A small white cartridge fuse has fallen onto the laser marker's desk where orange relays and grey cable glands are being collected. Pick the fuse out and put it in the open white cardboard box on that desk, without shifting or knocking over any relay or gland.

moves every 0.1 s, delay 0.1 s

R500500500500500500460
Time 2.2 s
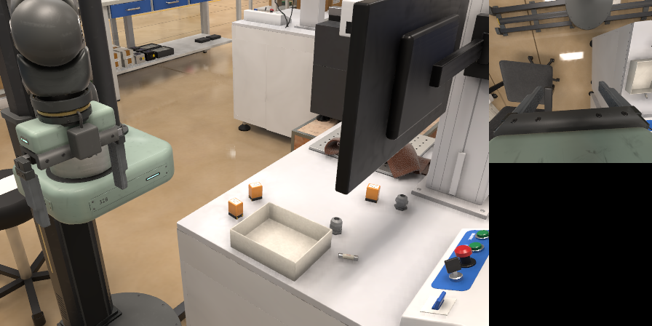C528 R441588379500600500565500576110e412494457

R507502503499499499460
R519506509499497497460
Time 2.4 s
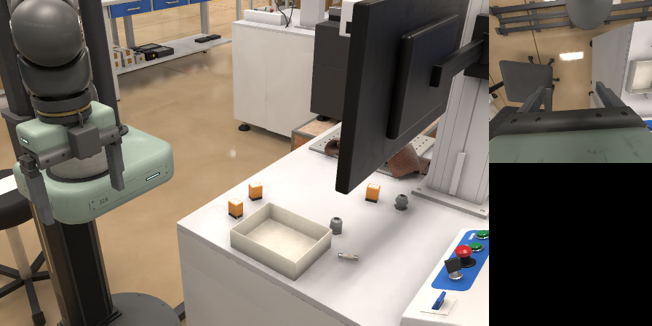C528 R442589380501600499565500576070e412494458

R532510515498495496462
R540513518498495496500
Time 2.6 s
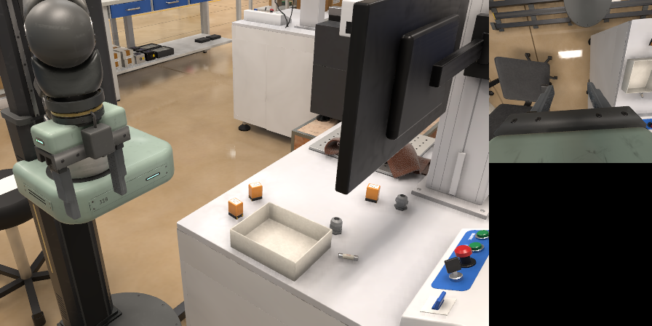C528 R449591383504600498562499578035e413494459

R544513520498495496500
R545514521498495496500
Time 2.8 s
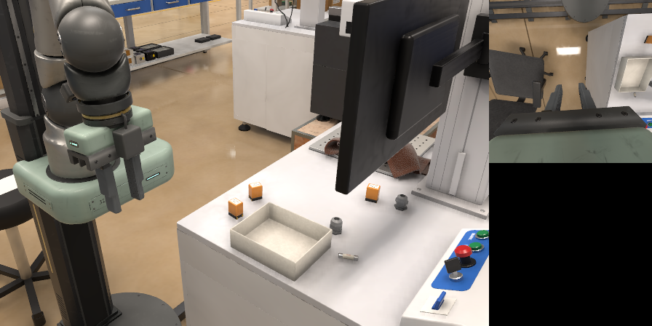C528 R458594387507600497559499581032e415494459

R545515521498495496500
R544516521498495496500
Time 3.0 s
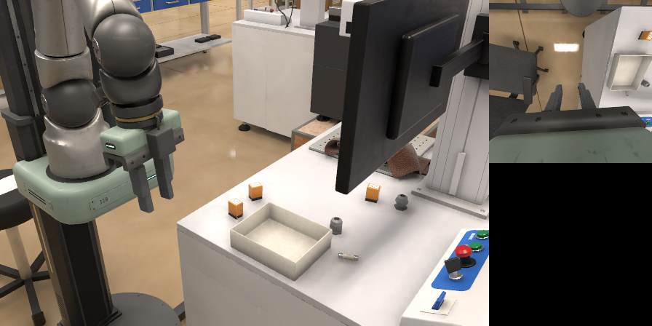C528 R468597392510599496556498583032e417494459

R544515520498495496500
R544515520498495496500
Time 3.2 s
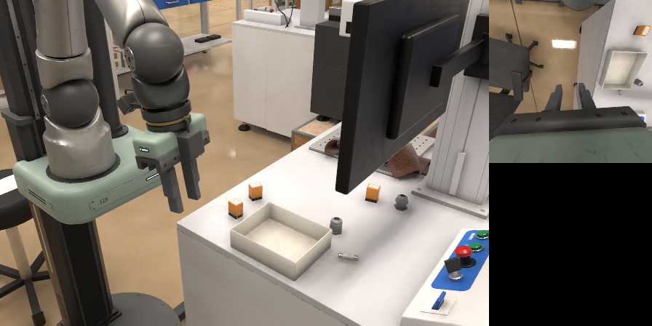C528 R478601397513599495552498585032e420495458

R545516519498495495500
R545517520498495495500
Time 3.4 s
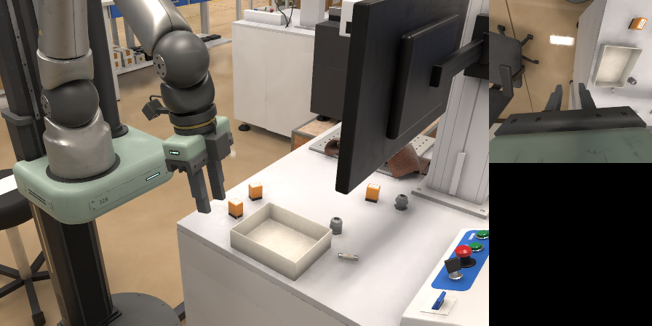C528 R488604401516598494549498587032e424496457

R544517519498495496500
R544518519498495496500
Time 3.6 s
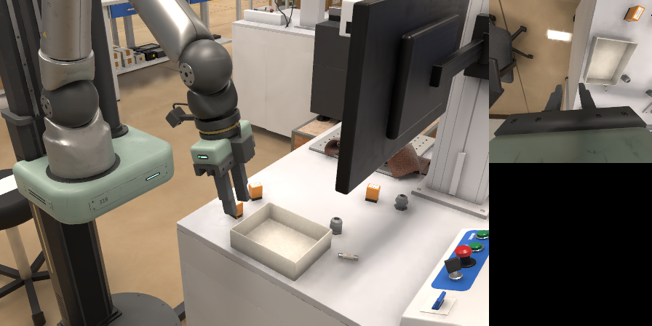C528 R498608406519598493546498589032e429498455

R544519519498495495500
R544519519498495495500
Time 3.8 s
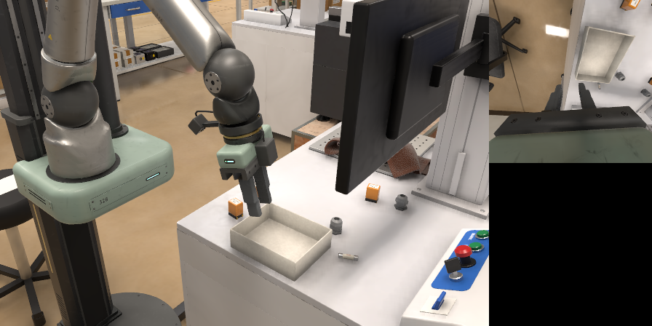C528 R508612410523597492542497591032e434500454

R543520518498495496500
R542522517498495496500
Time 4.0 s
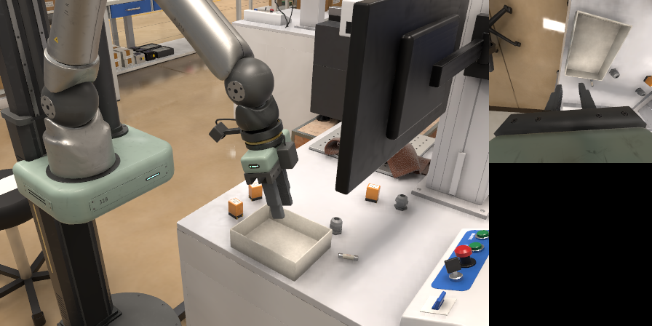C528 R517617414526596492538498592032e441503452

R542524515497495496500
R542526514497495495500
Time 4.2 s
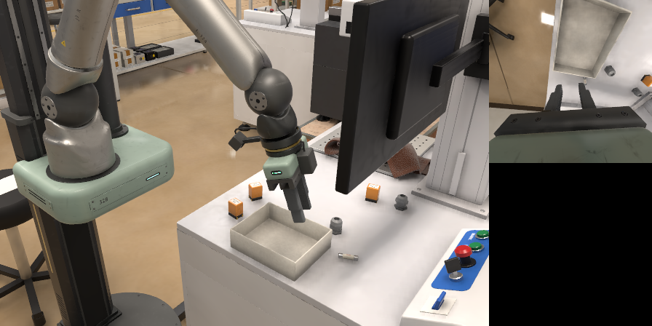C528 R525621417528596491536498593032e444505452

R537527512498495495500
R529525508498495496500
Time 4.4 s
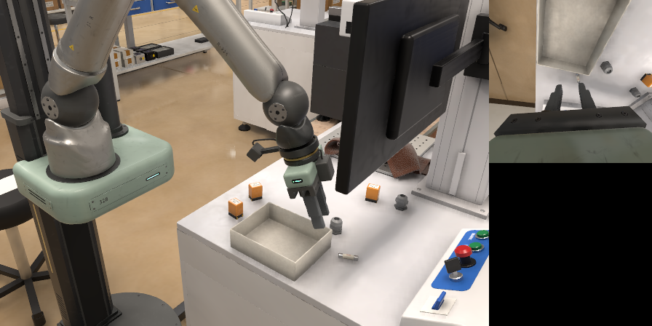C528 R535628421533594491531499595032e455512451

R521521504498495496500
R514516501498495495500
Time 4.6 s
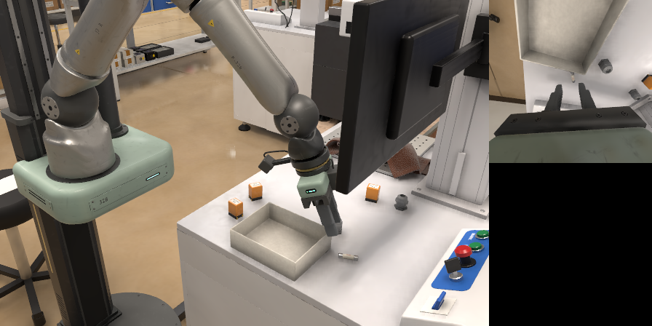C528 R541633422536593490527499596032e459515449

R507510499498496496500
R503506500
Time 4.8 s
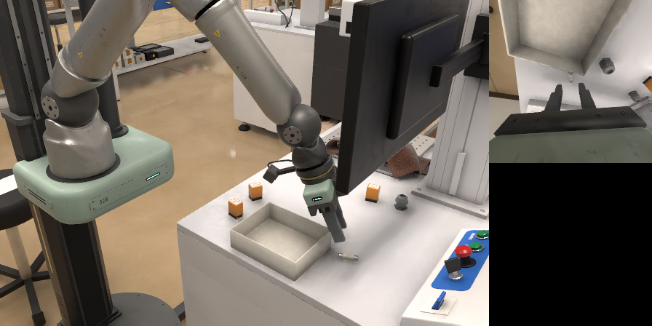C528 R542636422539592490524500597032e460517448

hold
hold
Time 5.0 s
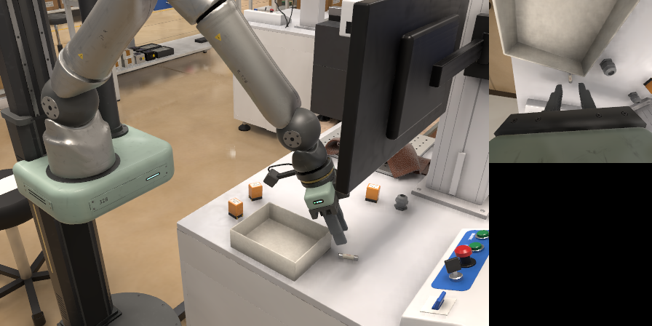C528 R543636422539591490524500597032e460517448

hold
R500500500
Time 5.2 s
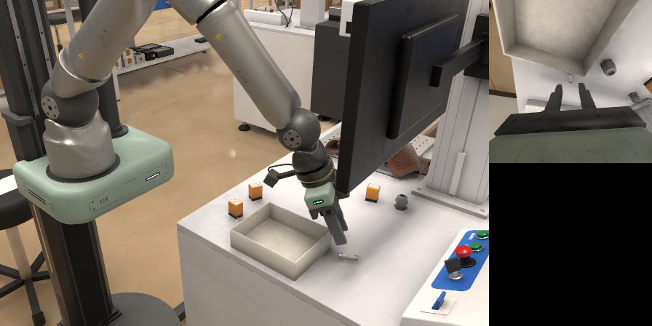C528 R543636422539591490524500597032e460517448

R501502500
R505511498
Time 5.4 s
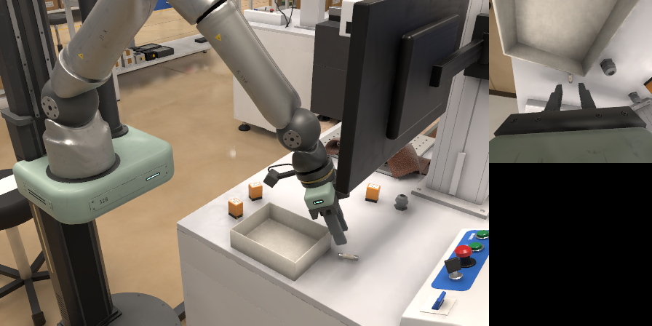C528 R543636422539591490524500597032e460517448

R509519497
R510522497
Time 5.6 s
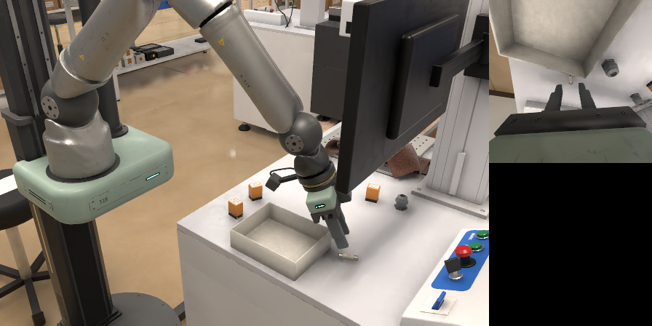C528 R545641421539592490524500597032e464521446

R508519498500500499500
R506514498
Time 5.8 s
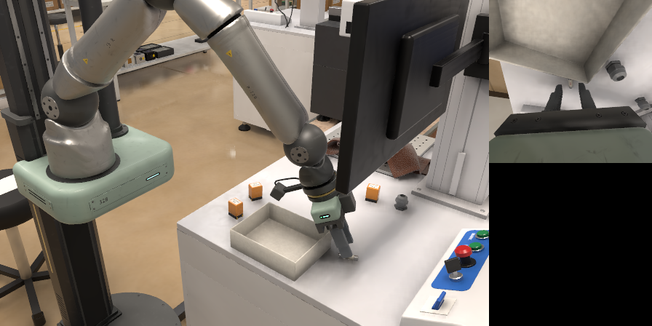C528 R547645421539591490524500597032e466524445

R504509499
hold
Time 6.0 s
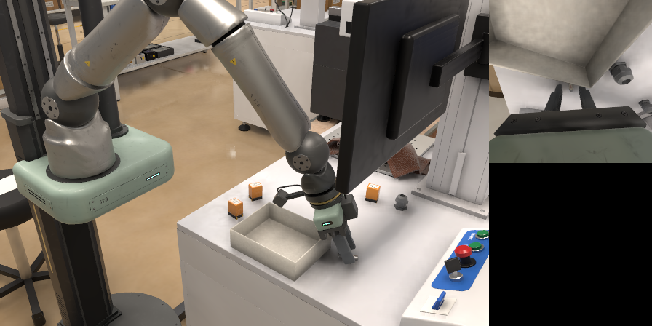C528 R548648420540591490524500597032e468526444

hold
hold
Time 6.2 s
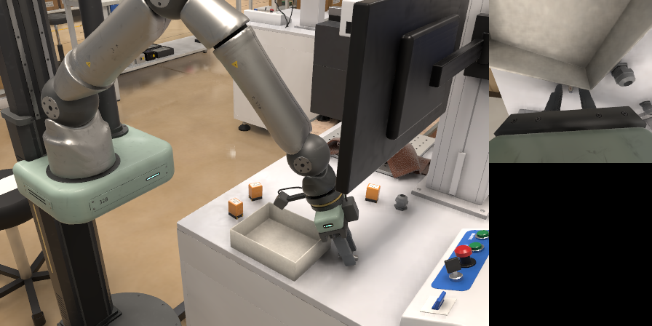C528 R548648420540591490524500597032e468526444

R500500500
R500500500500500500468
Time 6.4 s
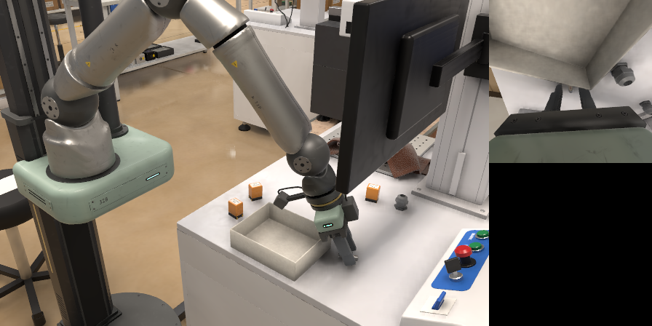C528 R548648420540591490524500597032e468526444

hold
hold
